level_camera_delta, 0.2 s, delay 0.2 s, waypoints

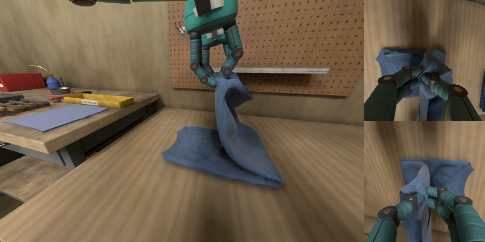R 78 23 276, 27 96 7, -93 24 28, 0, tips 0 -8 146, 12 10 145, -12 7 148. L 131 21 450, 27 96 6, 93 -25 -27, 0, tips 0 3 145, 12 -10 147, -12 -11 145. Base. Head 42 24. Camera 274, 0 41 91, 100 0 0

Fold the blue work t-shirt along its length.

R501500500501500501500t500534477i500476488m500470483 L501500500500500500500t500469477i500528484m500524487 E499500
